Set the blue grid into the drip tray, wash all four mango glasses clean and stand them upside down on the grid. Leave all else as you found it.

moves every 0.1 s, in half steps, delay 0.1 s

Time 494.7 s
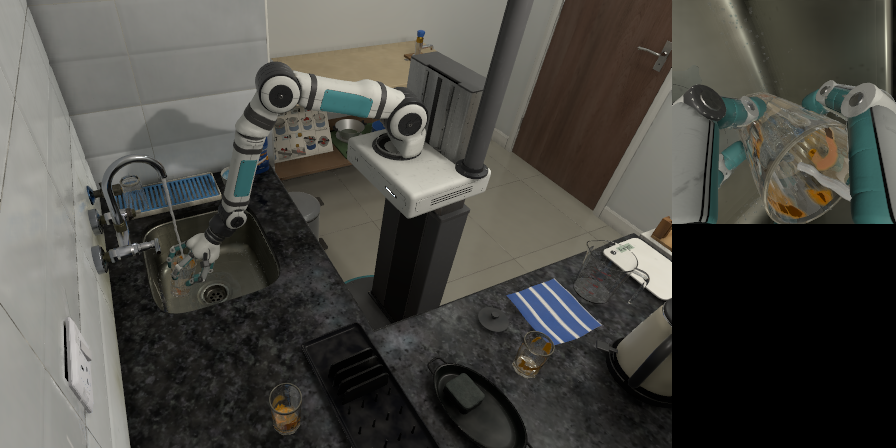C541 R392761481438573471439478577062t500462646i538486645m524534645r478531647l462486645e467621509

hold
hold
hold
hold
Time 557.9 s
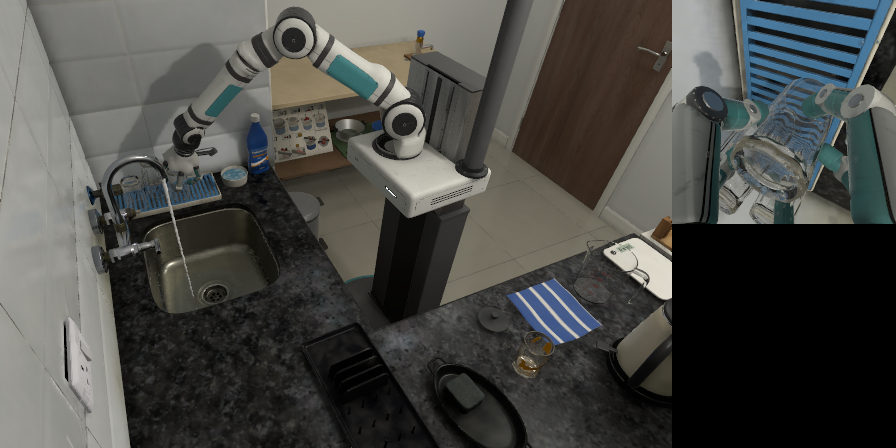C541 R378719547463588528460512409056t500466645i536487645m522533645r480528645l465488644e477595530

hold
R504502501t500518492i475520486m490469485r514476487l518507494
R503502500t500506498i492506497m497490497r504490497l507503498
R503500500t500499500i501500500m501500500r501500500l501500500
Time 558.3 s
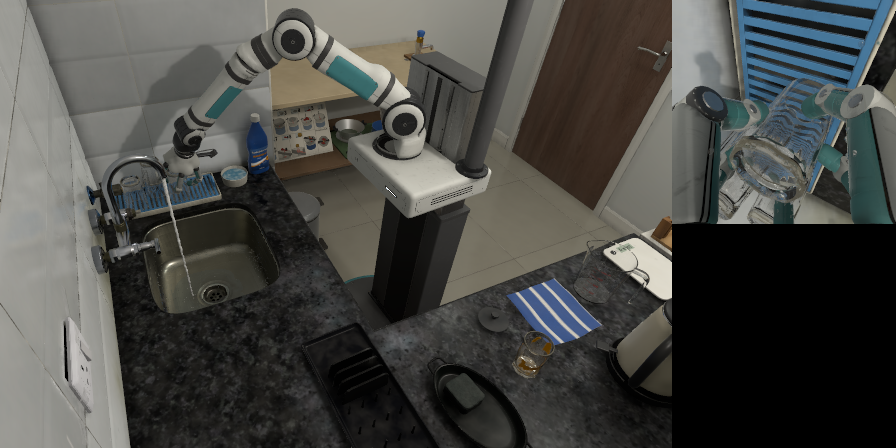C541 R378720547463588528460512409056t500466645i536487644m521533645r479528645l464488645e476596530

Rm501501500r499500500l500500499
Ri501500500l500500499
Rt500499500i501500500m501500500r500500499
Rt500497500i503500500m502502500r499501499l499499500
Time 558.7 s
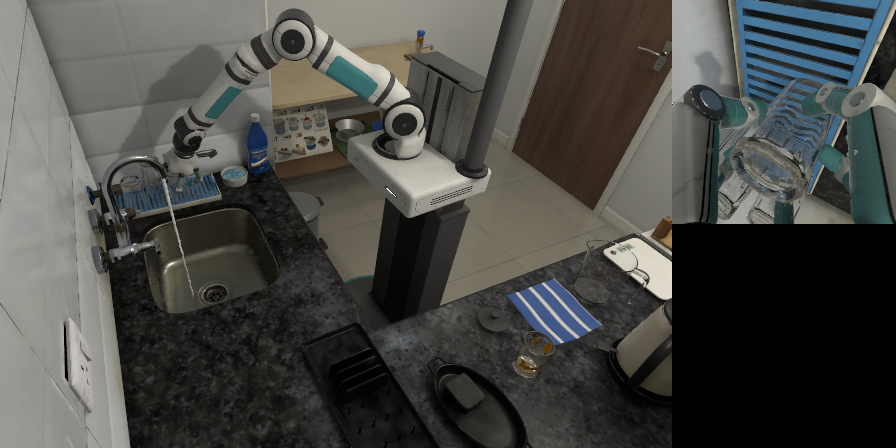C541 R378721547463588528460512409060t500464645i537486645m522535645r478530646l462487645e476596530

Rt500492501i508499501m506505501r495506500l494498501
Rt500491501i508499501m507506501r494508501l492497501
Rt500493501m505503501r495506501l492498501
Ri502500501m502500501r498503501l497499501
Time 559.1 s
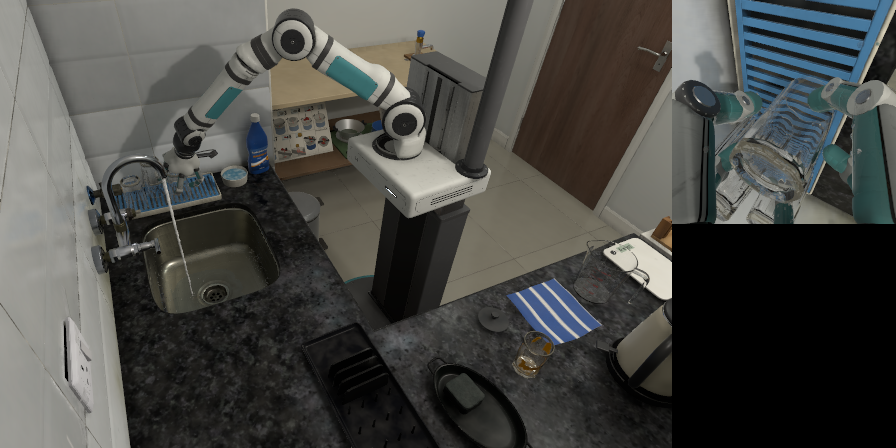C541 R378721547463588528460512409075t500456646i544485646m527539646r474536646l456485646e476596530

Ri500500501m499499501l500500501
hold
Rm499499500
hold
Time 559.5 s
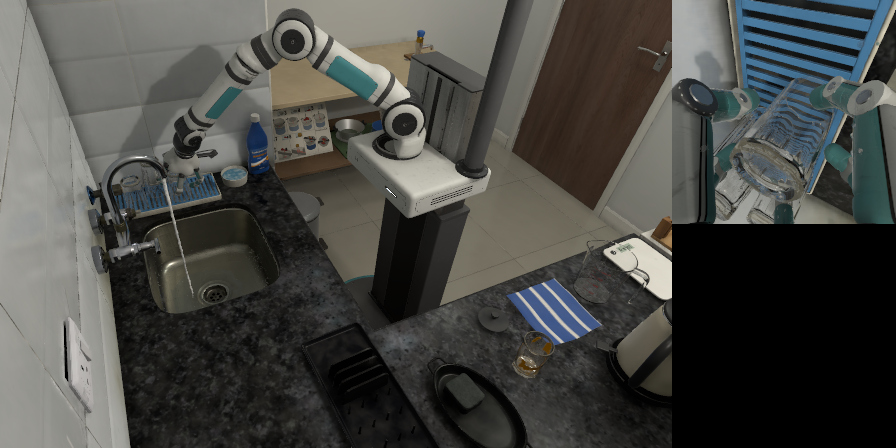C541 R378721547463588528460512409077t500454646i545485646m527539647r472538646l455485646e476596530

hold
hold
hold
hold
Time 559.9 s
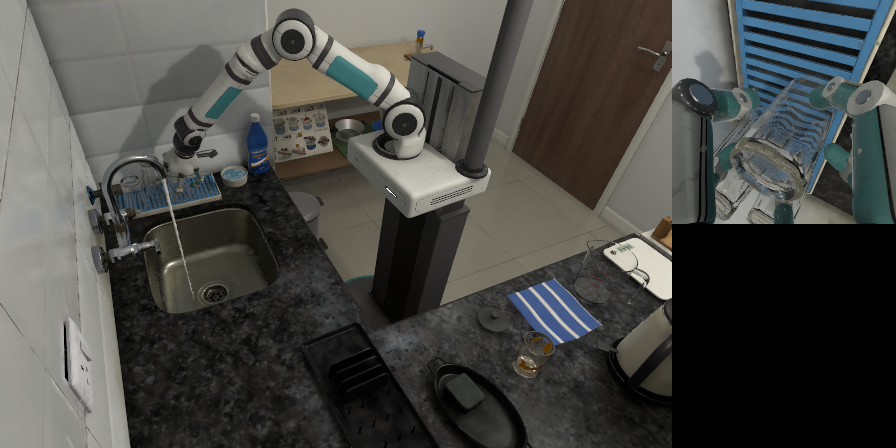C541 R378721547463588528460512409077t500454646i545485647m527538647r472538646l455485647e476596530

hold
hold
hold
hold
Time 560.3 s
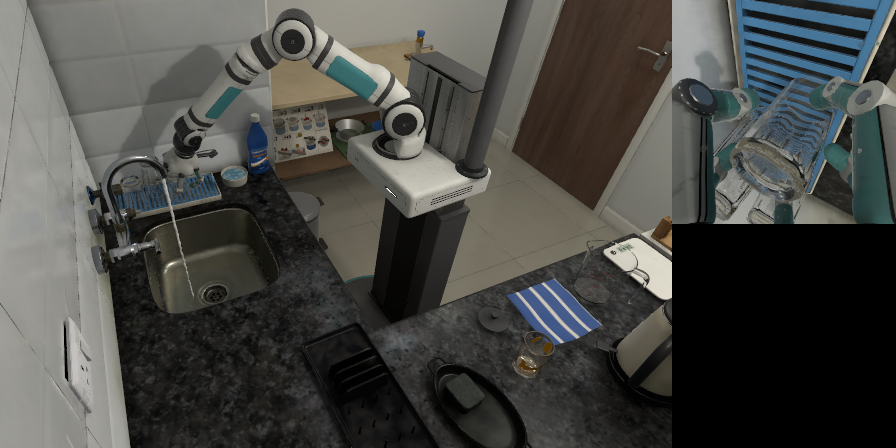C541 R378721547463588528460512409077t500454646i545485647m527538647r472538646l455485647e476596530

hold
hold
hold
hold
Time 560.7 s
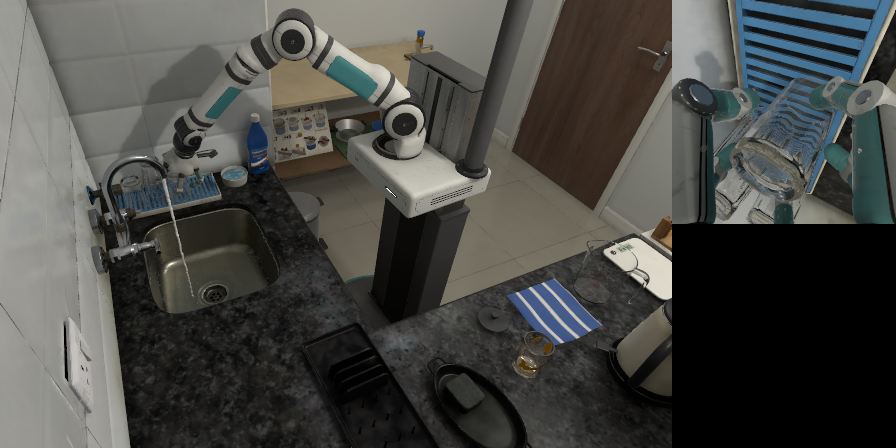C541 R378721547463588528460512409077t500454646i545485647m527538647r472538646l455485647e476596530

hold
hold
hold
hold
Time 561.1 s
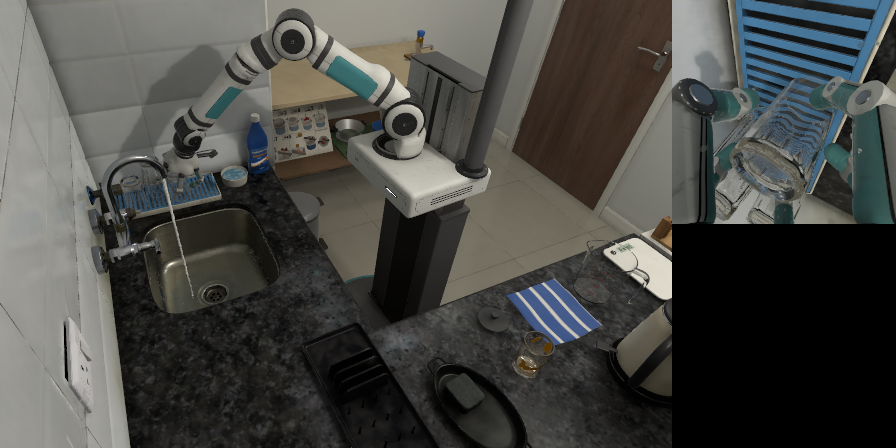C541 R378721547463588528460512409077t500454646i545485647m527538647r472538646l455485647e476596530

hold
hold
hold
hold
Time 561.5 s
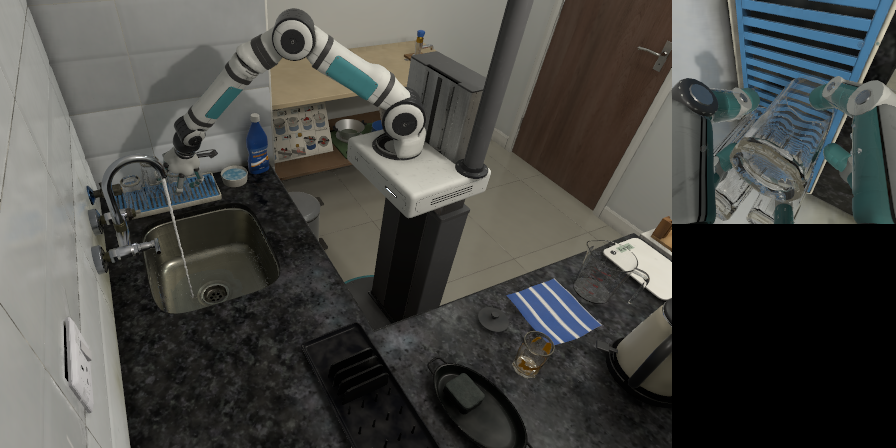C541 R378721547463588528460512409077t500454646i545485647m527538647r472538646l455485647e476596530

hold
hold
hold
hold
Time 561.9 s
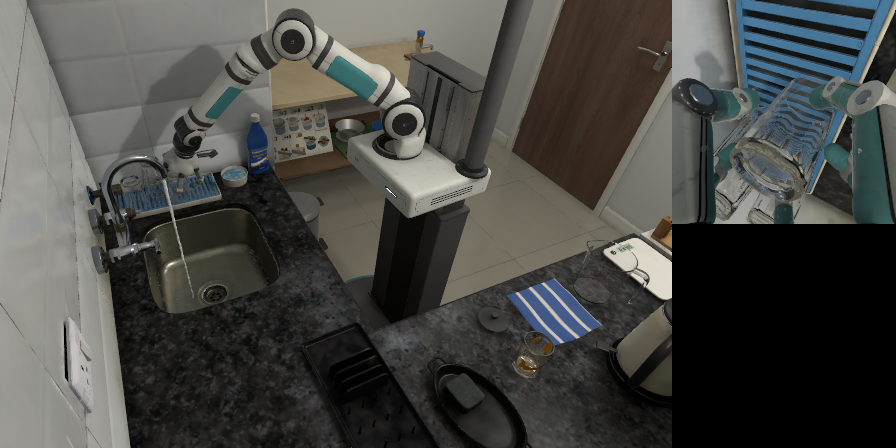C541 R378721547463588528460512409077t500454646i545485647m527538647r472538646l455485647e476596530

hold
hold
hold
hold
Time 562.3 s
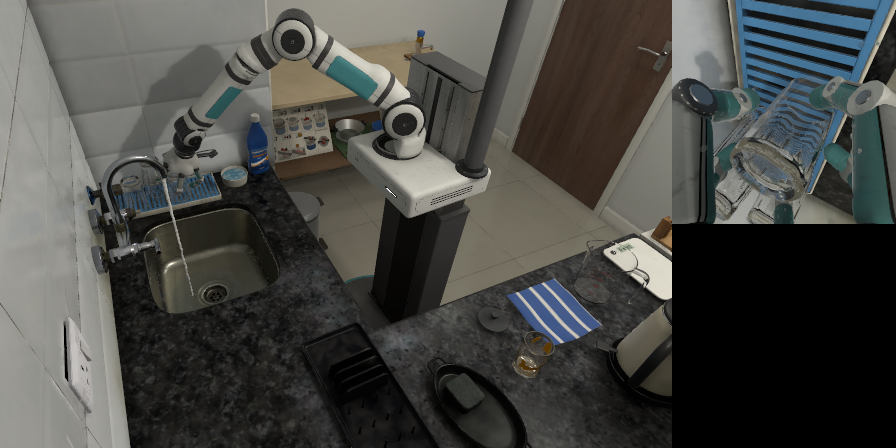C541 R378721547463588528460512409077t500454646i545485647m527538647r472538646l455485647e476596530

hold
hold
hold
hold
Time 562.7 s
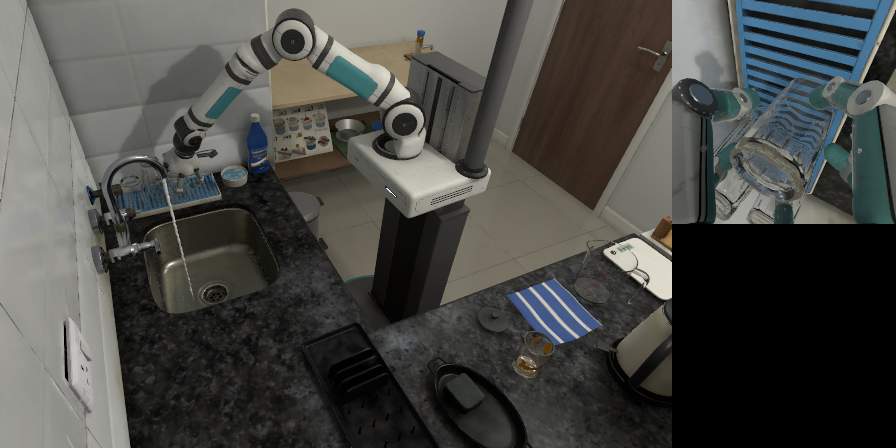C541 R378721547463588528460512409077t500454646i545485647m527538647r472538646l455485647e476596530

hold
hold
hold
hold
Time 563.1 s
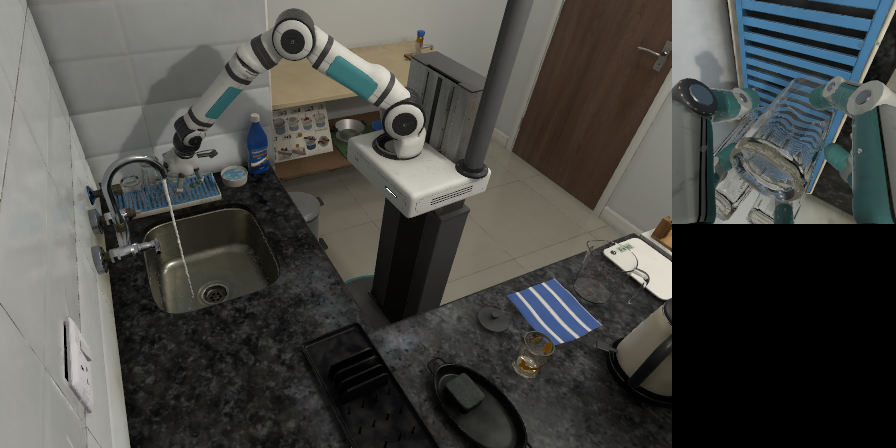C541 R378721547463588528460512409077t500454646i545485647m527538647r472538646l455485647e476596530

hold
hold
hold
hold
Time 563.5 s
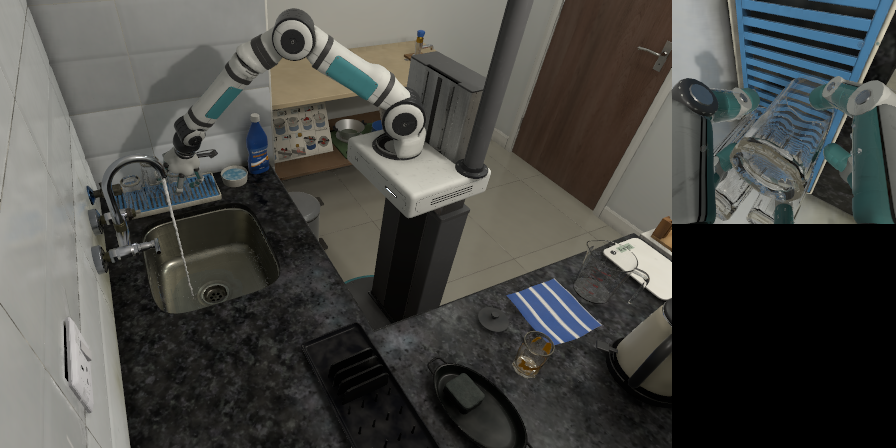C541 R378721547463588528460512409077t500454646i545485647m527538647r472538646l455485647e476596530

hold
hold
hold
hold
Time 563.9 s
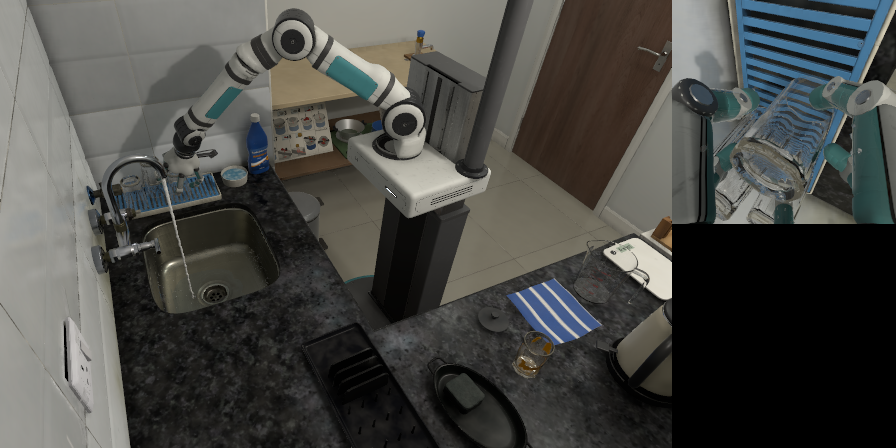C541 R378721547463588528460512409077t500454646i545485647m527538647r472538646l455485647e476596530

hold
hold
hold
hold
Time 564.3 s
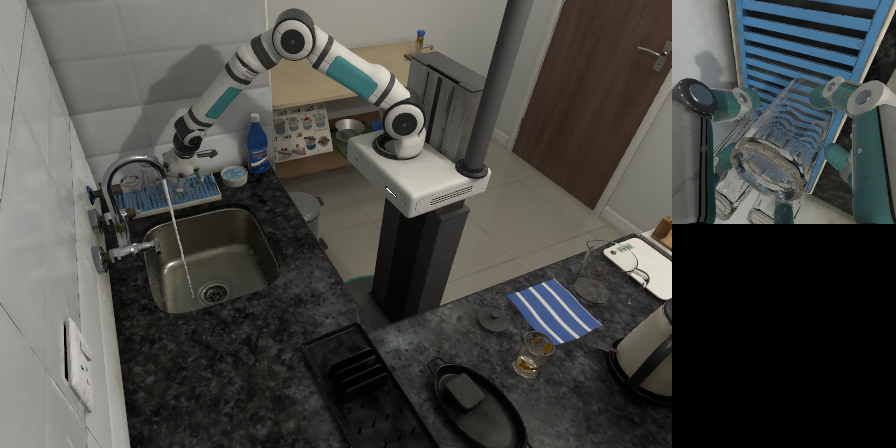C541 R378721547463588528460512409077t500454646i545485647m527538647r472538646l455485647e476596530

hold
hold
hold
hold
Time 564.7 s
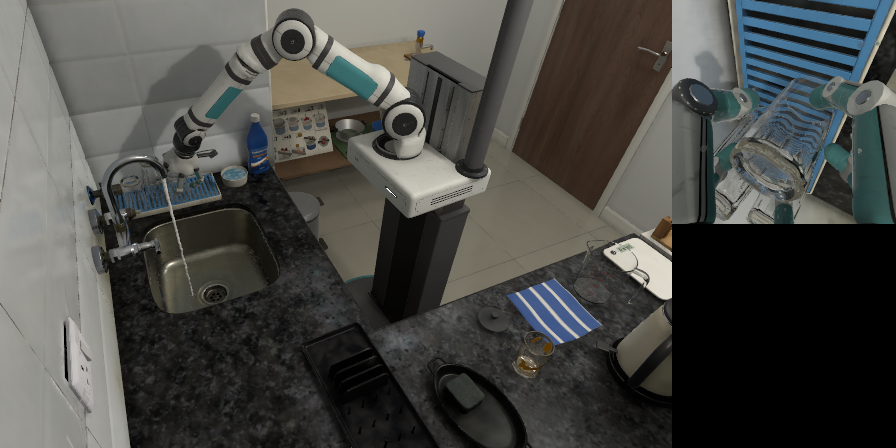C541 R378721547463588528460512409077t500454646i545485647m527538647r472538646l455485647e476596530

hold
hold
hold
R503470500
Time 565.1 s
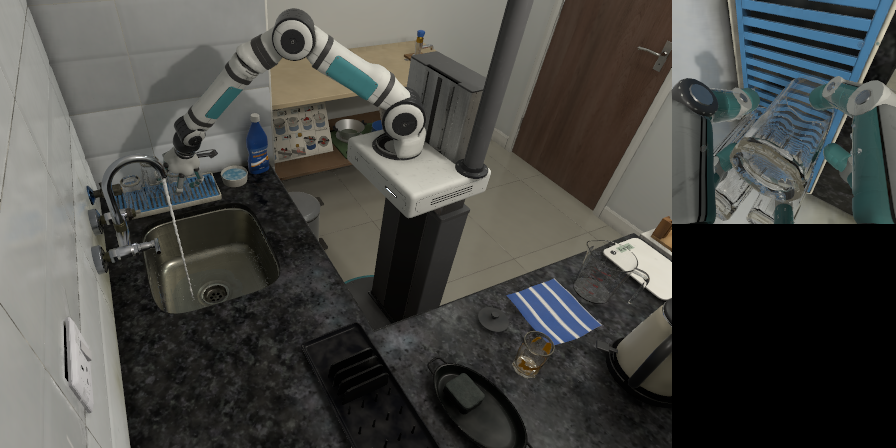C541 R378721547463588528460512409077t500454646i545485647m527538647r472538646l455485647e476596530

R507440498t500497500i501500500m501502500r499502500l498500500
R513420492t500494500i505499500m503504500r497505500l495499500
R522416487500500497500t500491500i508497500m505507500r495508500l492498500
R548426469499498492500t500489500i511497500m507509500r493509500l490497500
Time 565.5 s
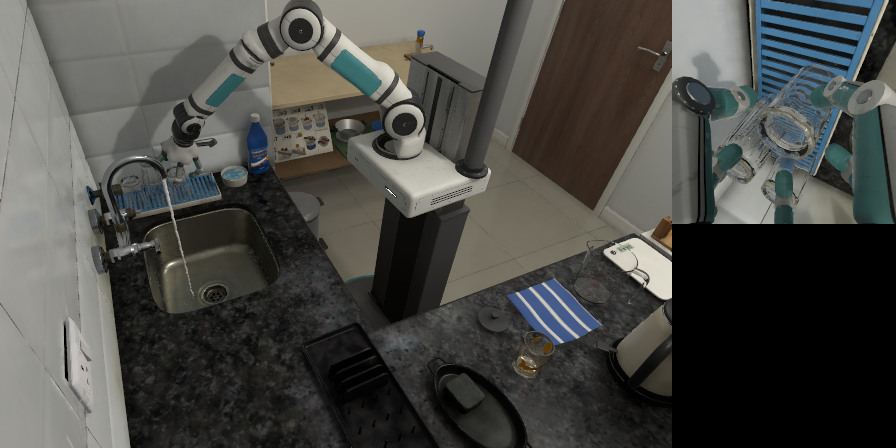C541 R380708546463588528460512409083t500450646i547485647m529540647r471540646l453485647e481590529

R575442449495498486500t500488500i511496500m507510500r493510500l489496500
R592462437493498482500i509497500m506508500r494508500l491497500
R601480431494496481500t500495500
R605494429496494479500
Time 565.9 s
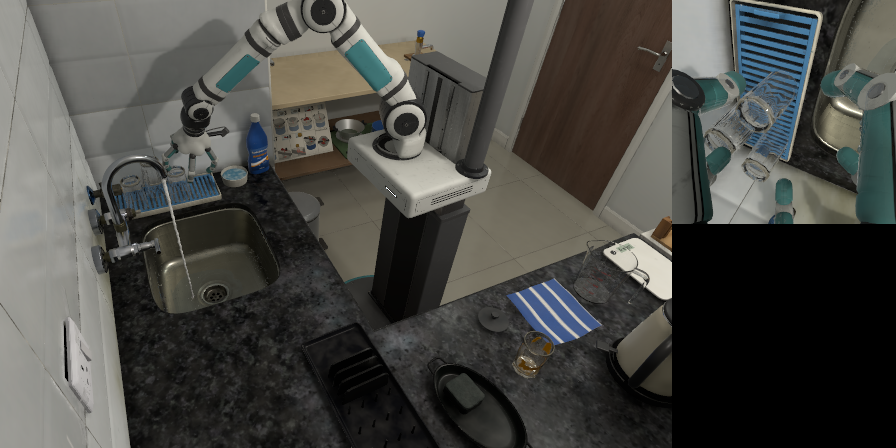C541 R396697535471593525463513408108t500438646i559481647m536550647r463550647l441481647e493578526

R607500430494494478500
R607504430493496480500
R607506430493496480500
R607508430493496480500
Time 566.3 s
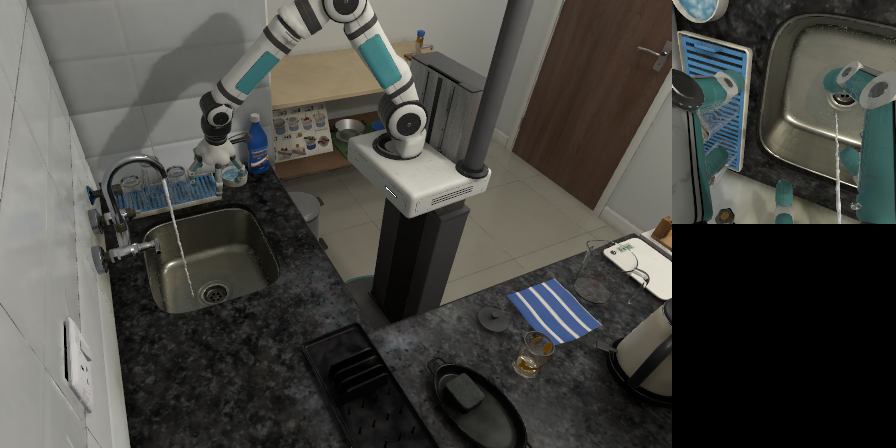C541 R420697519484597520469514406111t500437646i560480647m537552647r462552646l440481647e504570522

R604510431492494481500
R604510431492494481500
R606510432493496480500
R606510432493496480500
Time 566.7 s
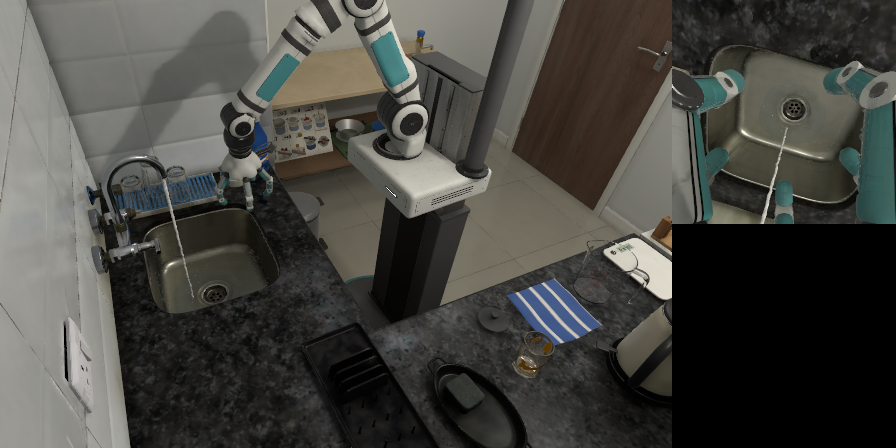C541 R443699503497599514475513404111t500437646i560480647m537552647r462552646l440481647e512566518

R606510432492494481500
R606510432492494481500
R607510433492494481500
R606510432492494481500
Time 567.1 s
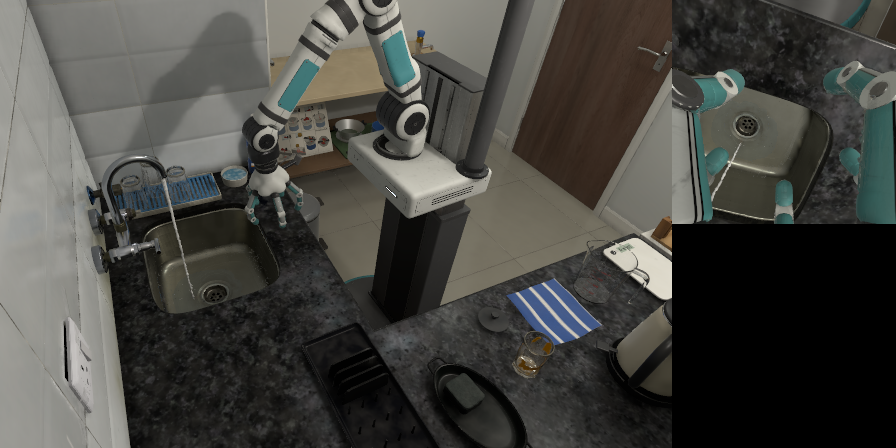C541 R466702488510599510481512403111t500437646i560480647m537552647r462552646l440481647e519564514

R606510432492496481500
R606512432492496481500
R607512433490494483500
R607510433490494483500
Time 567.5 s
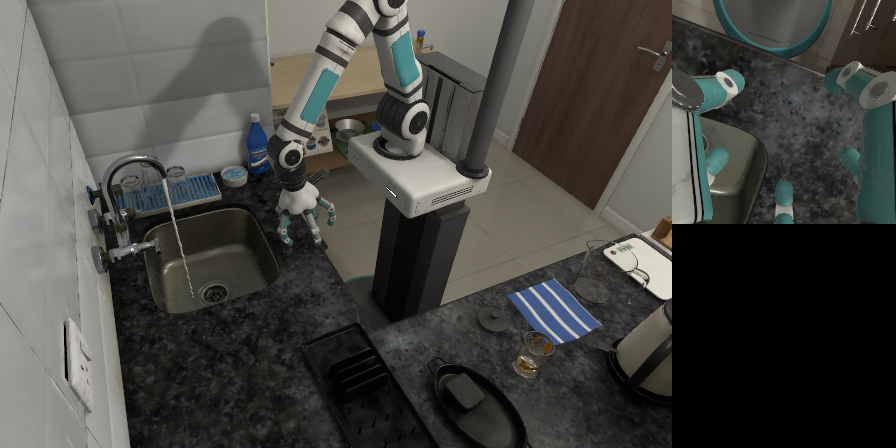C541 R489704473522597505486508401111t500437646i560480647m537552647r462552646l440481647e524563510

R606508432492496481500
R606510432492496481500
R606510432493496482500
R606510432493496482500
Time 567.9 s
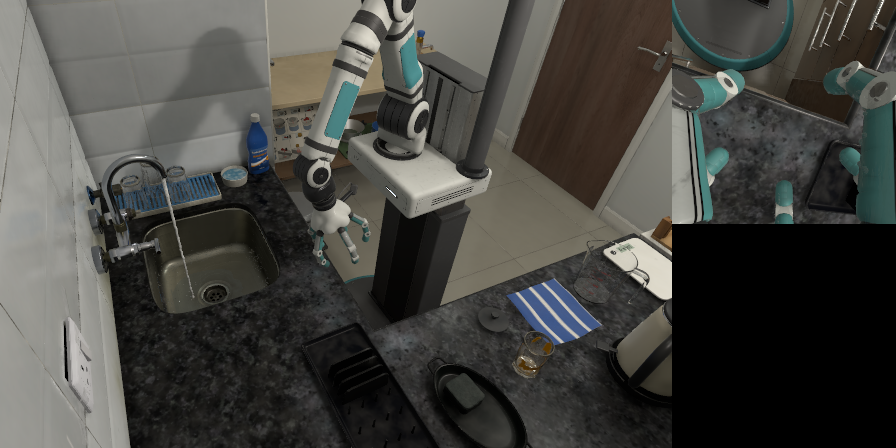C541 R513706457533594501490505401111t500437646i560480647m537552647r462552646l440481647e528564504

R606510432494496481500
R605510433492498481500
R605508433490498483500
R606508434492500484500
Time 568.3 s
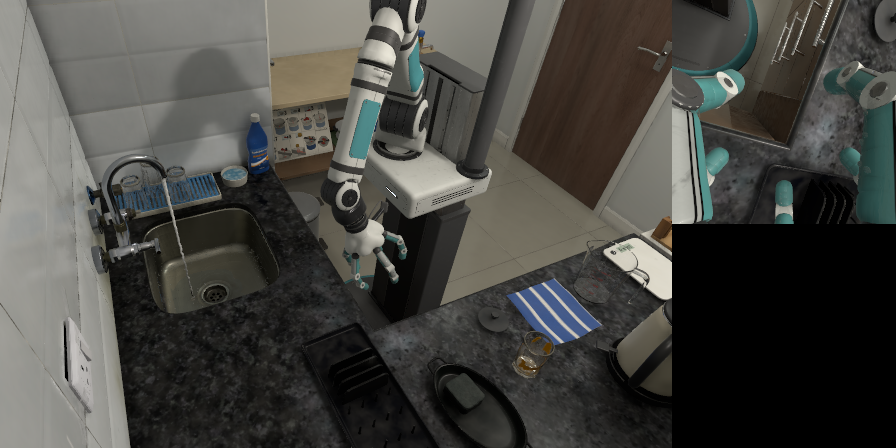C541 R536708442545589498494501400111t500437646i560480647m537552647r462552646l440481647e532566494

R608508436491502486500
R608508436488502486500
R609508437488504486500
R610508440488506486500
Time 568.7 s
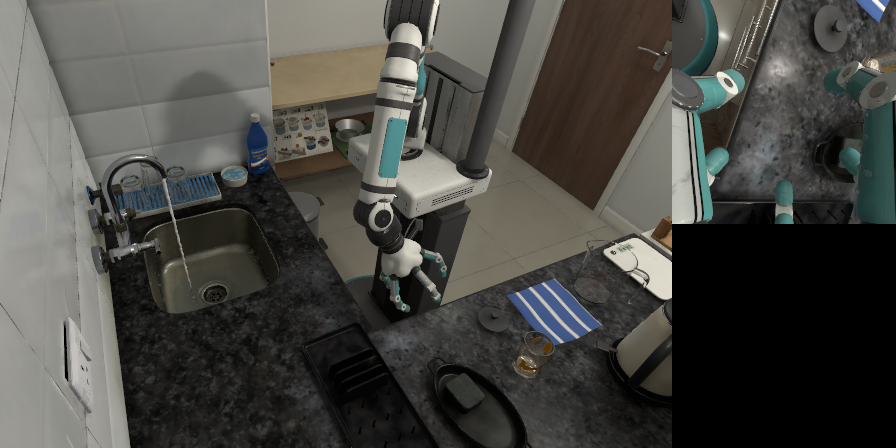C541 R560710427554584492493495400111t500437646i560480647m537552647r462552646l440481647e538570485

R611506441487508488500
R613504442486510489500
R613504445486512489500
R613502449486516489500
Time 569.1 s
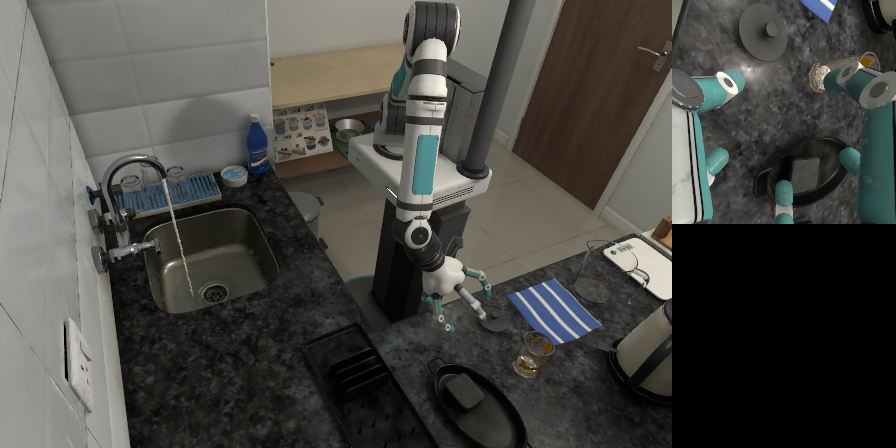C541 R585711414559578482486487402111t500437646i560480647m537552647r462552646l440481647e547574478

R611502455486520489500
R591498468486520492500
R566496482489518494500
R533496492
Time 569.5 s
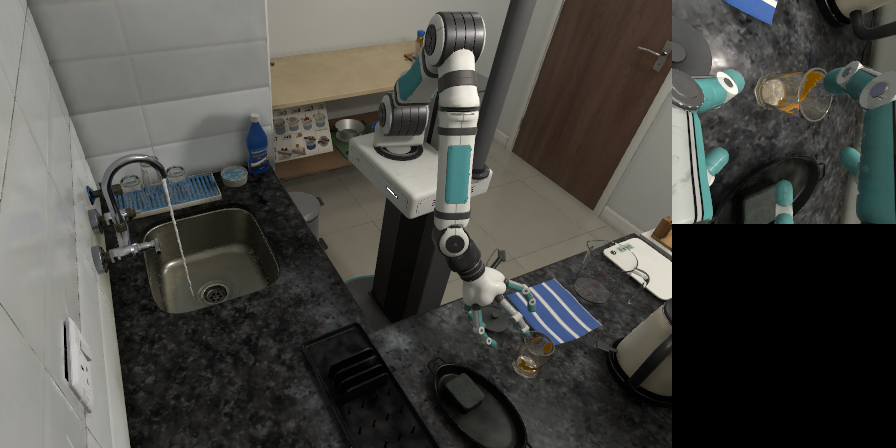C541 R606711405561572466473479406111t500437646i560480647m537552647r462552646l440481647e558576475

hold
hold
R499500502
hold
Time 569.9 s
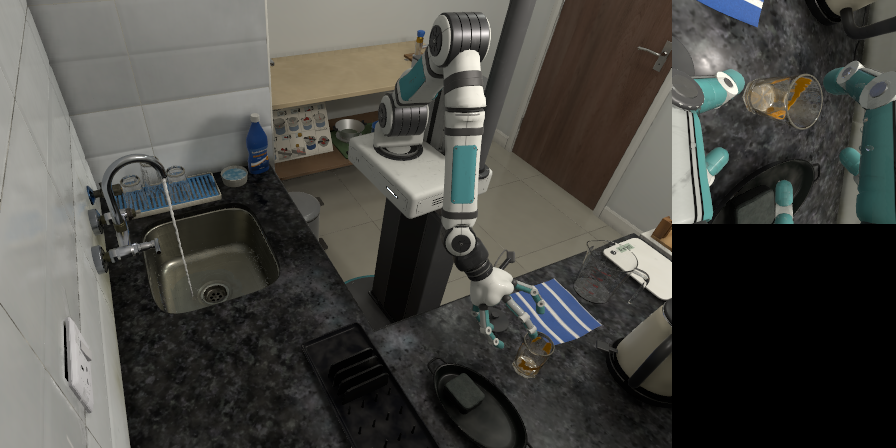C541 R609711404560571464470478407111t500437646i560480647m537552647r462552646l440481647e561577475

hold
hold
R517512490
R538526479
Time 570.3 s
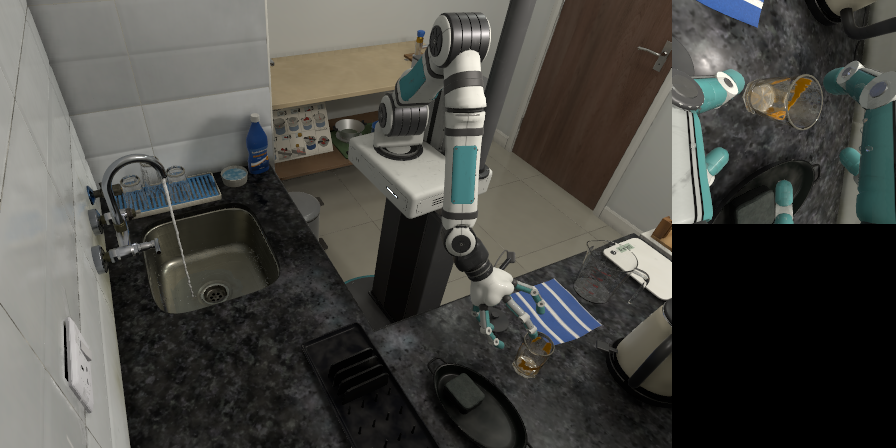C541 R609711404560571464470478407111t500437646i560480647m537552647r462552646l440481647e561577475

R548540473
R546546475t500503500i498501500m499499500r501498500l502500500
R536546482t500507500i495502500m497496500r503496500l505502500
R525542486t500510500i492503500m495493500r505493500l508503500
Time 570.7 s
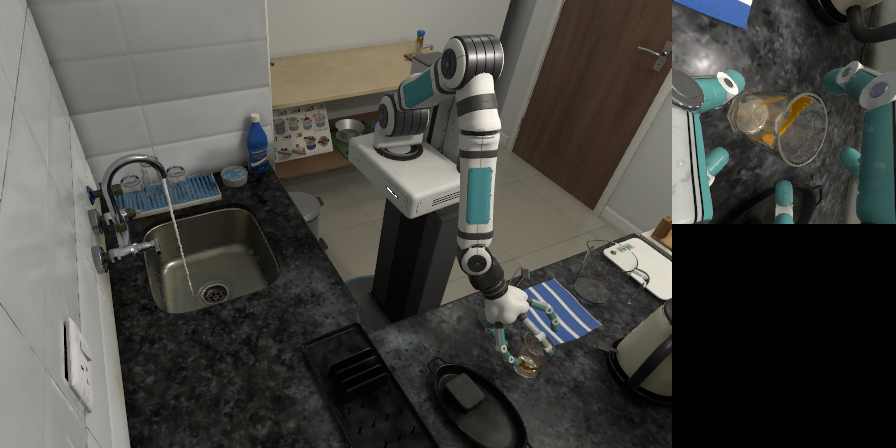C541 R619720398560571464470479407110t500438646i560481647m537551647r463551646l440481647e567585468

R516534492t500511500i490503500m494491500r506491500l510503500
R509526494t500511500i489503500m493490500r507490500l511503500
R504514498t500511500i489504500m493490500r507490500l511503500
Rt500511500i489504500m493490500r507490500l503501500
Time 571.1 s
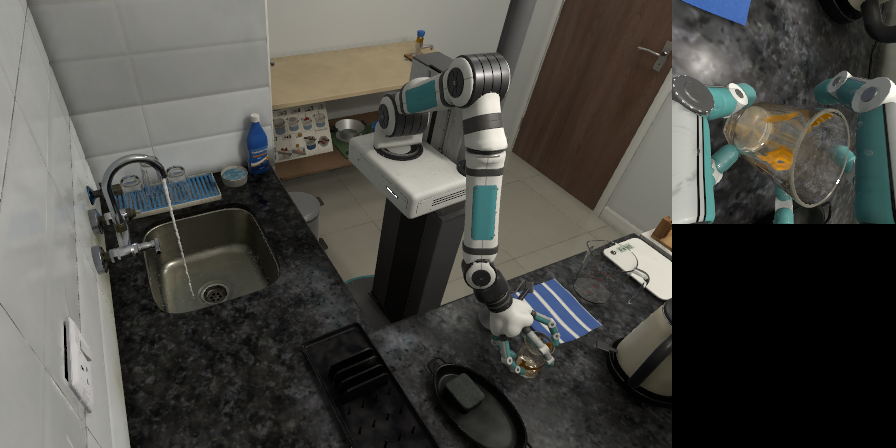C541 R623728396560571464470479407085t500451646i549484647m530542647r470542647l451484647e571592463

Rt500511500i488504500m493490500r507491500l497499500
Rt500511500i501500500m501500500r507490500
Rt500501499i495502498m497495498r502498499l506502499
Rt500508496i482507493m489483493r509489494l522507495
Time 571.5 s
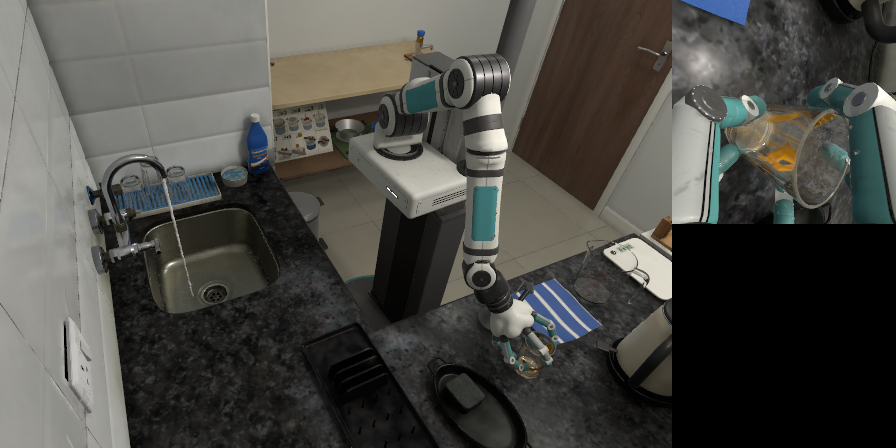C541 R623728396560571464470478407066t500463647i544485647m527538647r477532647l450484647e571592462

Rt500519491i465512485m479469485r517477486l536512487
Rt500526487i459514479m476464479r521470480l543514481
Ri463514481m479467481r520471482l540513482
Rt500525488i466515483m481469483l537512484
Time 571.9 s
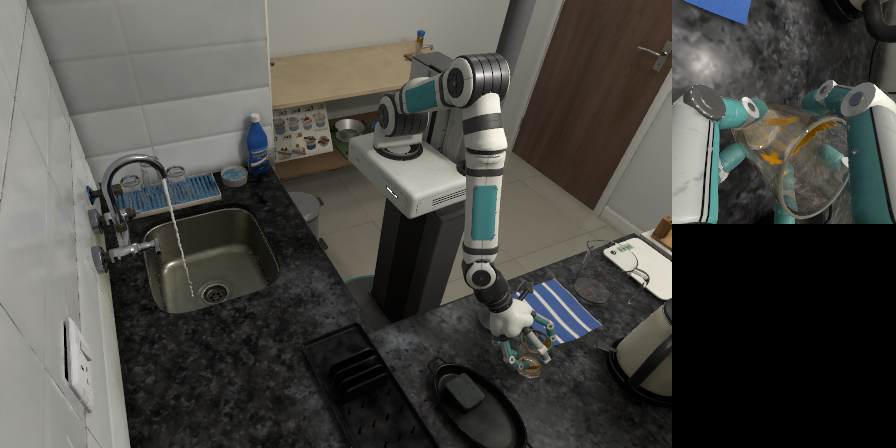C541 R623727396560571464470478407059t500464645i537485645m521533645r479530644l458486645e571592463

Ri468515484m483469483r519471482
Ri468516484
Rl535511484
hold
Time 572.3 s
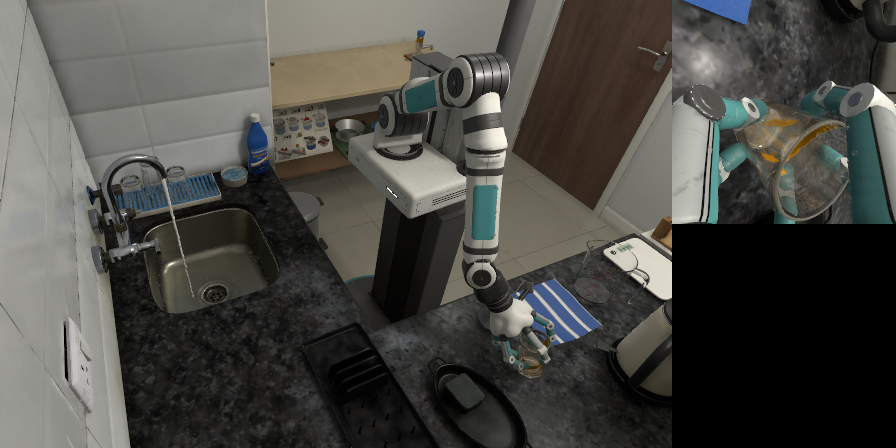C541 R623727396560572464470479407059t500464645i537485644m521533645r479530644l458487645e571592463

hold
Ri469517484m484468483r519470482
hold
hold
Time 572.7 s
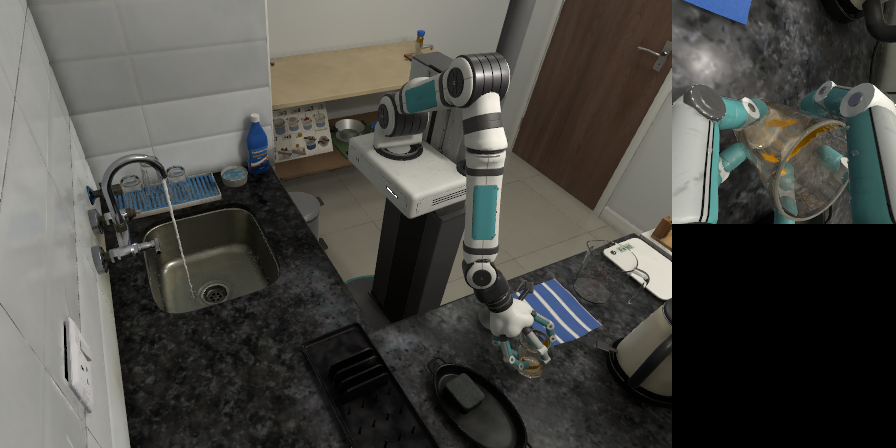C541 R623727396560572464470479407059t500464645i537485644m521533645r479530644l458486645e571592463

hold
R502472501i469518484m485467484r518470482
R499442502500502497500
R478426509504504498500
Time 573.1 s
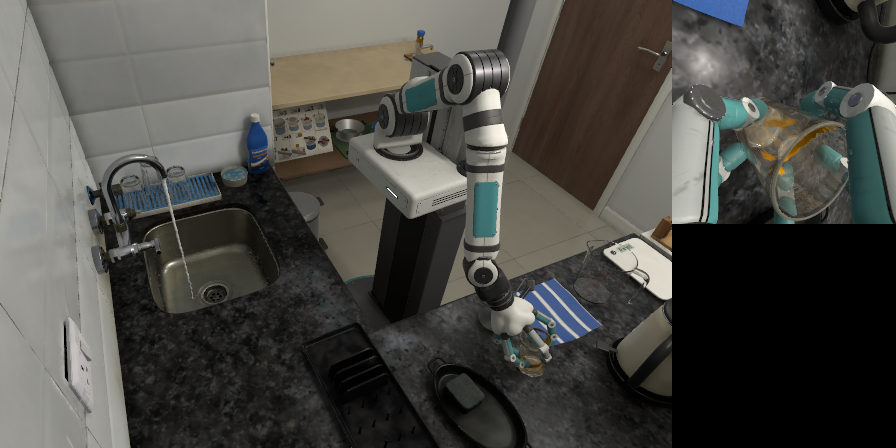C541 R623724396560571464470479407059t500464645i537486644m521533645r478530645l459487645e571590464

R450428520510506500500
R417442528517512500500m487467484r519470481l534510484
R391464536524518501500
R379482542528520503500t500525488i470519485
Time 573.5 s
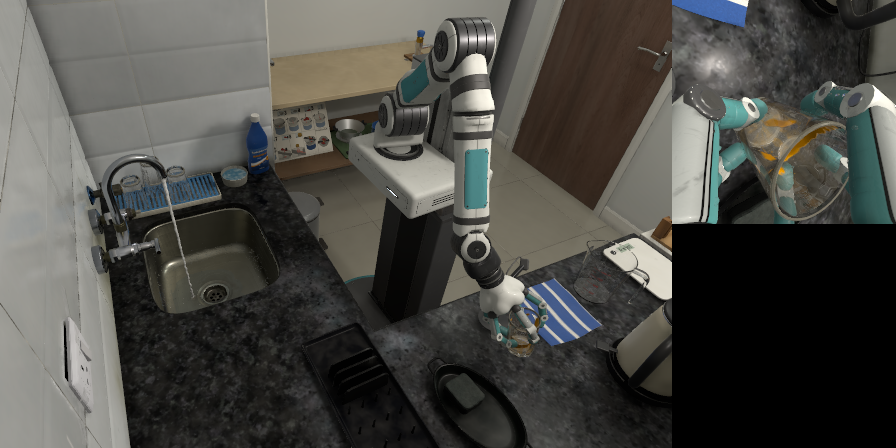C541 R610711400557575467463488408059t500464645i537486644m521533645r478530645l459486645e563578473

R378492544528520503500
R378498544526522505500
R377502545525524506500m488466484
R377504545525526506500
